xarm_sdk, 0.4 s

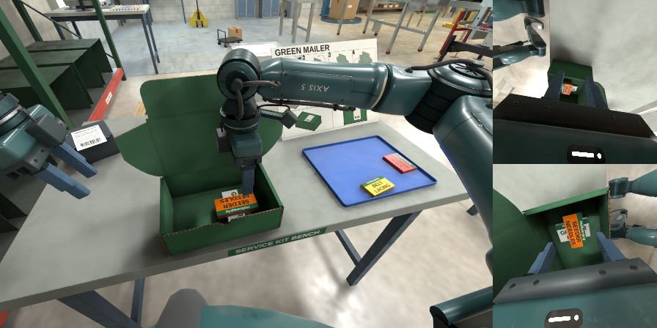R 436 -90 924, 0 0 -100, -100 -3 0, 78. L 432 190 978, 1 -34 -94, 100 1 0, 40. Base. Camera 111 -20 1249, 73 -18 -66, -24 -97 0
right.set_servo_cartesian([435.9, -90.5, 924.0, 180.0, -0.2, -88.5])
right.set_gripper_position(602)
left.set_servo_cartesian([432.1, 190.2, 978.1, 179.8, 19.9, 90.7])
left.set_gripper_position(312)
base.move(0.0, 0.0, 0.0)

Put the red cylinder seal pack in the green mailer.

right.set_servo_cartesian([428.7, -189.0, 938.7, 179.5, -0.1, -87.9])
right.set_gripper_position(704)
left.set_servo_cartesian([432.0, 189.8, 978.3, 179.8, 19.9, 90.7])
base.move(0.0, -0.1, 0.0)
